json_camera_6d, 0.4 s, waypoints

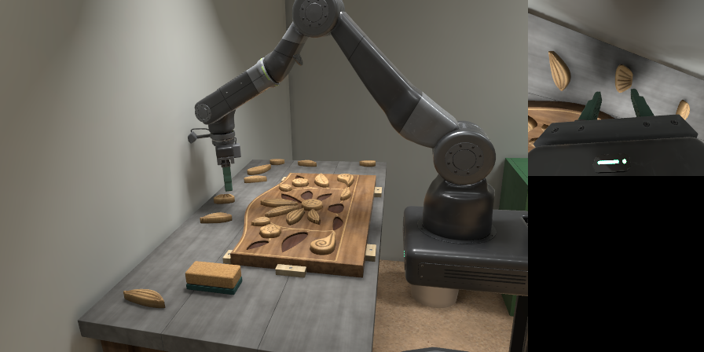R -104 21 1206, 8 94 32, -13 -31 94, 53. Base. Camera 1259, -7 -95 -32
{"arm": {"position": [-0.104, 0.021, 1.206], "rotation": [-0.989, 0.114, -0.098, -0.128, -0.308, 0.943], "gripper": 0.053}, "base": [0.000, 0.000, 0.000]}

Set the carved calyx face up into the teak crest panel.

{"arm": {"position": [-0.123, 0.024, 1.225], "rotation": [-0.998, 0.065, 0.025, 0.002, -0.323, 0.946], "gripper": 0.053}, "base": [0.000, 0.000, 0.000]}
